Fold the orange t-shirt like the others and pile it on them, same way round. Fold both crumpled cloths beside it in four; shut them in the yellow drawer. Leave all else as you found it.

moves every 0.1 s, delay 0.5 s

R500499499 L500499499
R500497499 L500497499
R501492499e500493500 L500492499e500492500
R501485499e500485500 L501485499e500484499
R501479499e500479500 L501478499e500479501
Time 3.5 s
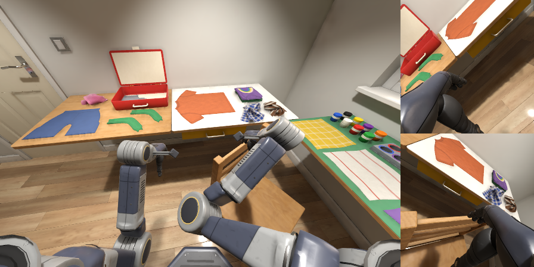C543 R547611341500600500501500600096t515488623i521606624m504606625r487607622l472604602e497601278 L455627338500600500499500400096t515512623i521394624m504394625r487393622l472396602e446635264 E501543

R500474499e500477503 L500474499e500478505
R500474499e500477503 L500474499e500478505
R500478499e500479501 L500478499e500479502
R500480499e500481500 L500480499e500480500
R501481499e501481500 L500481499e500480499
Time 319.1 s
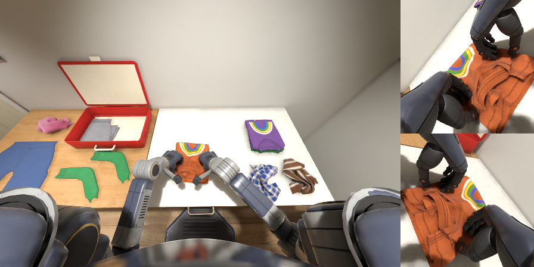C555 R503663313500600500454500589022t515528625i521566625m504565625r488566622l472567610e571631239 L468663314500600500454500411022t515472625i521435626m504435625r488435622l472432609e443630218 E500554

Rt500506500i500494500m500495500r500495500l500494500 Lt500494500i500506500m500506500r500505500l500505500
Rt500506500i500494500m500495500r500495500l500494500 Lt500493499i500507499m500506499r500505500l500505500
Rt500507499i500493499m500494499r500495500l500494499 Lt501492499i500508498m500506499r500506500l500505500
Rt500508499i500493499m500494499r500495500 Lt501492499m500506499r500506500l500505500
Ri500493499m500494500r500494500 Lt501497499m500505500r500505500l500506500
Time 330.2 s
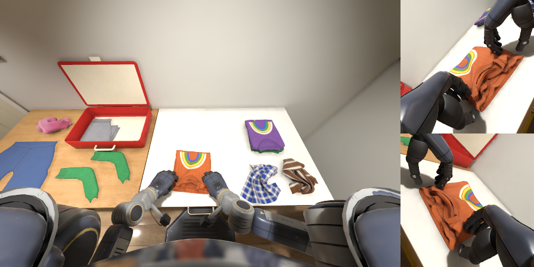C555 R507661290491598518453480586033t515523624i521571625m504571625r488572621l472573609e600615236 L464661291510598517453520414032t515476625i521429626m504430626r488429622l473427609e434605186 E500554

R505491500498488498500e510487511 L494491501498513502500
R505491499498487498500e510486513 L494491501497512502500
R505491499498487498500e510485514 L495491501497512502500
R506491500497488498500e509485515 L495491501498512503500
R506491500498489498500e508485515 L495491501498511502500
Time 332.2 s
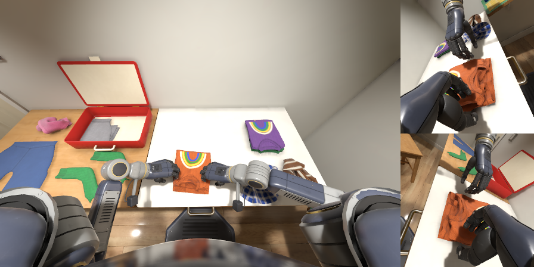C555 R509653293490599503407490535038t515520624i521573625m504573625r488573621l472574610e611601256 L463653296510599503406510468037t515479625i521428626m504427626r488427622l473426609e424626217 E500554

R500507499t500499500i500501500m500499500e495507493 L500507499
R500507499e495508492 L500508498500500500500
R500506499m500499500e495508492 L500507499
R500507499e494508492 L499507500
R500507499e494507492 L500507500
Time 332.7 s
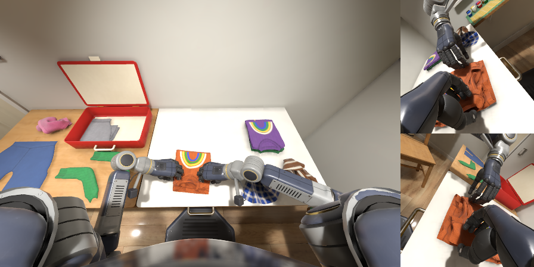C555 R506657294487599503403486519031t515524624i521569625m504571625r488571621l472573610e608605256 L466657297514599501402514489029t515475624i521431625m504430625r488428622l473427609e429630225 E500554

R500507499e494507492 L500507499
R500507499e494506493 L500507498
hold
hold
hold
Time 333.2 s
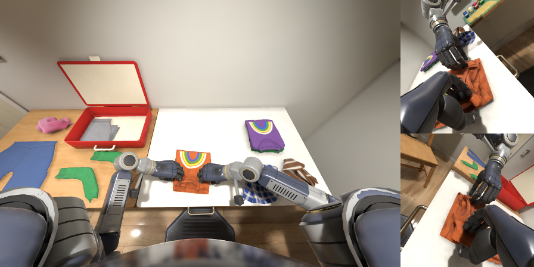C555 R506661295486599502403486518032t515524624i521570625m504570625r488571621l472573610e605609252 L466661298514599501401514491032t515477624i521429625m504430625r488428622l473427609e428630224 E500554

hold
R500502499e498503496 L499502499i500501500
R500504499501500501500e497504492 L499504499500500499500
Rm500501501e498503494 Lm500500501
hold
L500503500500500500500
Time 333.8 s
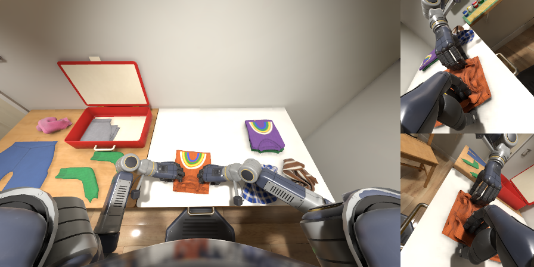C555 R506664295486599502403486518032t515524624i521570625m504570625r488571621l472573610e603612249 L467664298514599501401514491032t515477624i521429625m504430625r488428622l473427609e427629224 E500554

Rt500499501
Rt500502501i500497501m500497501r500496500l500496500 Lt500497500i500504500m500504500r500505500l500504500
R499503500500500501500t500504500i500496500m500496500e497502496 L500503499500500499500t500496500i500505500m500505500r500506500l500505500
R498503500500500503500t500505500i500495500m500495500r500495500l500495500e495504493 L501503499500500497500m500505500r500506500l500505500
R498504500500500503500t500506500i500493500m500494500r500495500l500495500e495505491 L501503500500500497500t500496500i500505500m500505500r500506500l500505500
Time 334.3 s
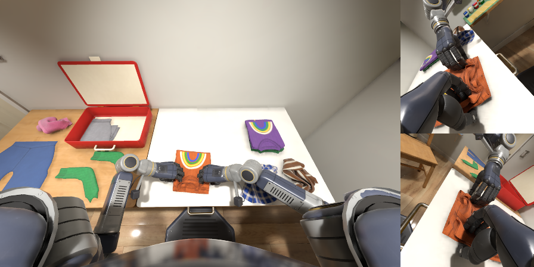C555 R506664295484599503403484517032t515524624i521570625m504570625r488571621l472573610e602613247 L466664298515599502402516491032t515477624i521430625m504430625r488428622l473427609e427629224 E500554

R498503500500500503500i500494500l500494500e494506491 L502503500500500497500t500496500i500505500m500505500r500506500l500505500
R497503500500500503500t500504500i500494500m500495500r500495500l500494500e494506492 L502503500500500497500i500505500m500505500r500506499l500505500
R498503500500500502500t500505500i500493499m500495500r500495500l500494500e494505492 L502503500500500497500t500496500i500506500m500505500r500506499l500505500
R498504500500500502500t500505500i500493500m500495500l500494500e494504491 L502503500500500497500t500496500i500506500m500505500r500506500l500505500
R497504500501500503500t500505500i500493500m500495500r500495500l500494500e494504492 L502503500500500497500t500496500i500506500m500506500l500505500
R498503500501500503500t500505500i500493500m500495500r500495500l500494500e497503494 L502504500500500497500t500495500i500507500m500506500r500505500l500505500
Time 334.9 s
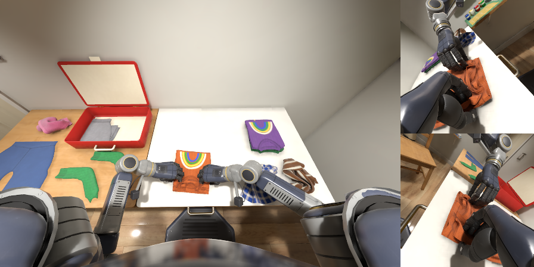C555 R505664295481598504403481517025t515527624i521566626m504566625r488567621l472568610e601614245 L467664298519598502402519491025t515474624i521433625m504434625r488434622l472432609e427629224 E500554

R498504500500500503500t500506500i500492499m500495500l500494500 L502504500500500497500t500495500i500507499m500506499r500506500l500505500
Rt500507499i500492498m500495500r500495500l500494500 Lt500494500i500508499m500506499r500506500l500505500
Rt501508499i500492498m500495500r500495500l500495499 Lt500494500i500508499m500506500r500506500l500505500
Rt501503499i500496499m500497500r500495500 L500504499t501497500m500506500l500505500
Rt502518494i499489496m500496498r500494500 Lt501490498i499507498m500503499r500503499l500504500
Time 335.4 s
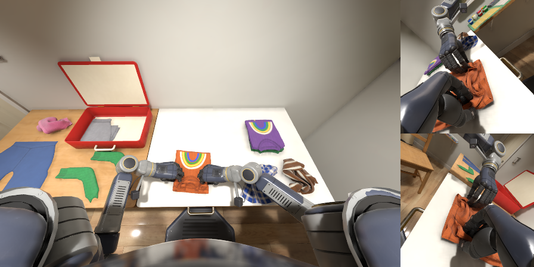C555 R503664295475597505405475517010t515533625i521557626m504559625r488559621l472558610e598616240 L469664298525597502404525492013t515469624i521441626m504441626r488444622l472441609e427629223 E500554

Rt504532486i498482492m501492496 Lt503474491i498514495m501507496
Rt506542478i497476488m501489494 Lt505461482i498519491m501511494
Lt506458479i498522489m501512494
hold
hold
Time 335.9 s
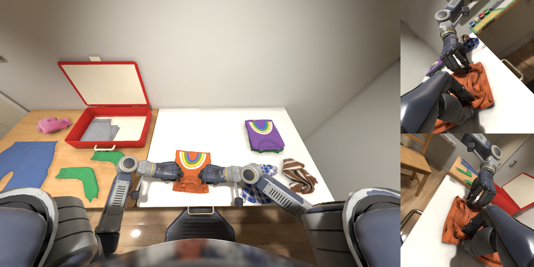C555 R503664296472596505406472517004t514535626i522552626m504555626r488551622l472550609e598617239 L470664298528596503404528492005t514467626i521448626m504447627r487451622l472448609e428629223 E500554

Lm502510495
Li497524488
hold
R501499501500500501500 L499500501500500498500
R502494504501500504500 L498494503500500496500
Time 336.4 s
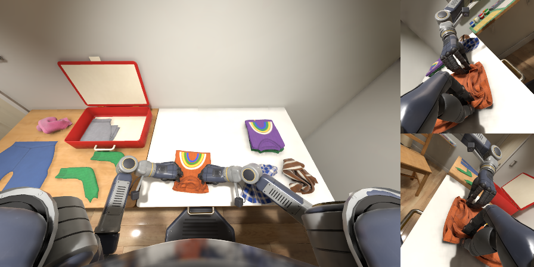C555 R503664295472596505406472517002t514537625i521552626m504554625r488549622l472549609e598617239 L470664298528596503404528492000t514463625i521449626m503450625r487452622l472451609e427629223 E500554

R502490505501500505500 L498490505500500495500
R502487505501500505500 L498488505500500495500
R501486505501500506500 L498487505501500494500
R502487505501500506500 L498487505501500494500
R502488505501500505500 L498487505501500495500
R502488505501500505500e501499499 L498488505500500495500
R501487504501500506500 L498488505500500495500
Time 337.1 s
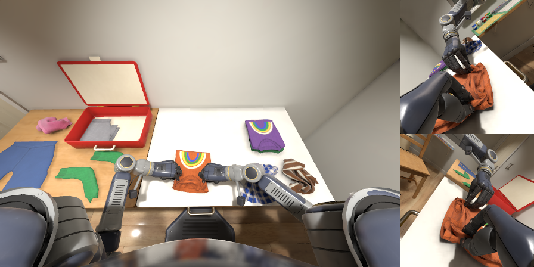C555 R503661297468595506407468517001t515537625i521552626m504554625r488548622l472549609e599616238 L469661299532595503406532492000t514463625i521449626m504449625r487453622l472451609e430630224 E500554

R502488504501500505500 L499488505500500495500
R501492503501500504500 L499491503501500496500
hold
R500499499500500500500 L499500499500500500500
hold
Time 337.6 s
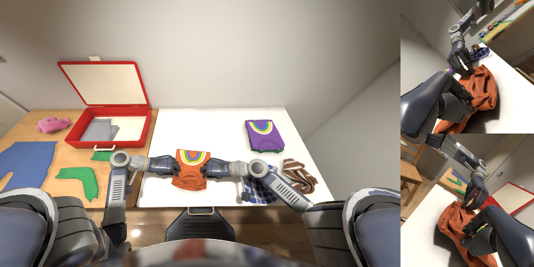C555 R504654300459591508411458516001t515537625i521553626m504554625r488548622l472549609e598616237 L468654302542591504410542492000t514462625i522449626m504450625r487453621l472451609e436632229 E500554

hold
hold
hold
hold
hold
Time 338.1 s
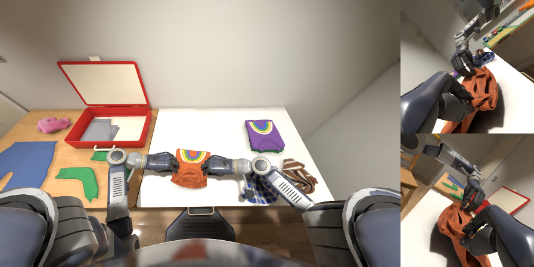C555 R504651301453588509413453515001t515537625i521553626m504555625r488548622l472549609e598616235 L468651304547588504412547492000t514462625i522448626m504450625r487453621l472451609e440633232 E500554

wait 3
Re493505496
Re481512488
R499500499e473517484
Re470517485
Re469515487
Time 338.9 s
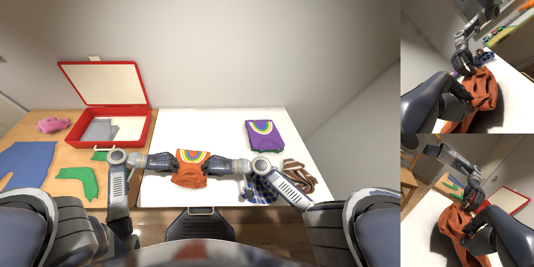C555 R504651301454588508413453515001t515537625i521553626m504555625r488548622l472549609e598616235 L468651304547588504412547492000t514462625i522448626m504450625r487453621l472451609e440633233 E500554

Re470512489
Re471511491
Re472510492
Re474508494
Re476506496
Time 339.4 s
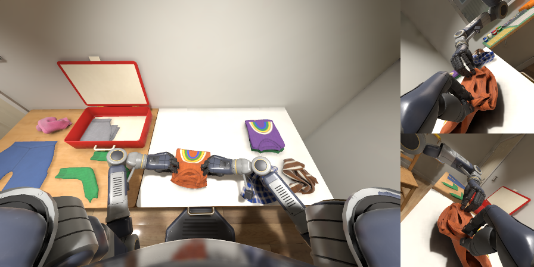C555 R504651301453588509413453515001t515537625i521553626m504555625r488548622l472549609e588622229 L468651304547588504412547492000t514462625i522448626m504450625r487453621l472451609e440633233 E500554

Re477505497
Re479504498
Re481503499
Re482503499
Re484502500
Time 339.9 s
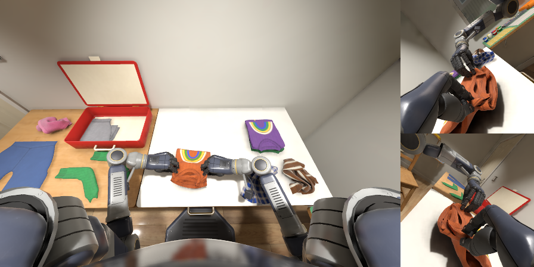C555 R504651301454588509413453515001t515537625i521553626m504555625r488548622l472549609e572628224 L468651304547588504412547492000t514462625i522448626m504450625r487453621l472451609e440633233 E500554

Re485502500
Re486501500
Re486501500
Re487501501
Re488501501
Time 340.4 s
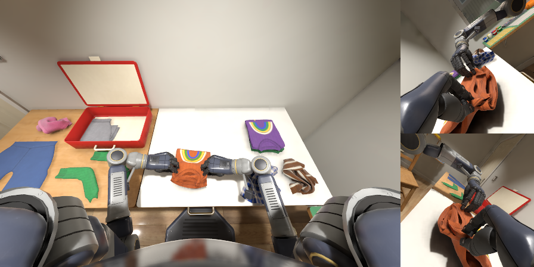C555 R504651301454588508413453516001t515537625i521553626m504555625r488548622l472549609e561630222 L468651304547588504412547492000t514462625i522448626m504450625r487453621l472451609e440633233 E500554

Re488500501
Re488500501
Re488500502
Re489500502
Re489500502
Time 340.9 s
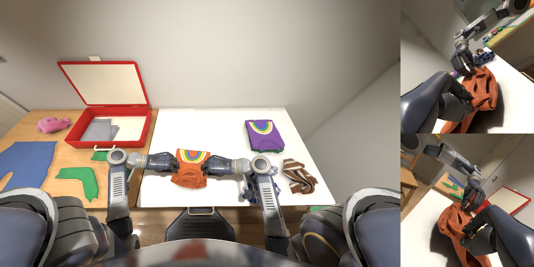C555 R504651301454588508413453515001t515537625i521553626m504555625r488548622l472549609e554631222 L468651304547588504412547492000t514462625i522448626m504450625r487453621l472451609e440633233 E500554

Re488500502
Re488499502
R500499500e489499503
R500493504500500501500e495501507 L500493504500499499500
R501486510500501502500 L500486509500498498500
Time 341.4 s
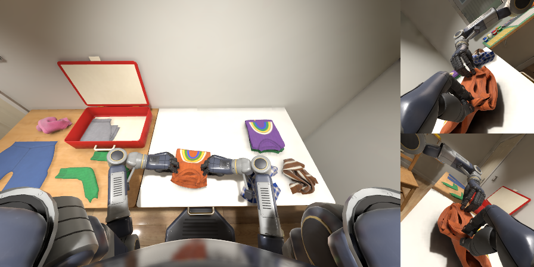C555 R504651301454588508413453515001t515537625i521553626m504555625r488548622l472549609e547631222 L468651304547588504412547492000t514462625i522448626m504450625r487453621l472451609e440633233 E500554

R501482513500501502500 L500482512501497498500
R501482514501501502500 L500482513501497498500
R501483513501501503500 L500482513500498498500
R501483513501501503500 L500482512500498498500e516499524
R502483514501501502500 L500483513500498498500e504499517
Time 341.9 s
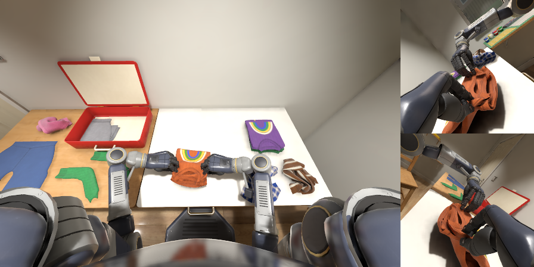C555 R504649303453588508414452516001t515537625i521553626m504555625r488548622l472549609e542631224 L468649306548588505413548491000t514462625i522448626m504450625r487453621l472451609e441634234 E500554

R502483514501502502500 L500483513501497498500e501499515
R501483514500502503500 L501483513501497498500e502499515
R502483514 L502484513500498497500e502498516
R503484514501500502500i497475488 L502484514500498498500e501497517
R503484515501500502500 L502484514501499498500e500497517
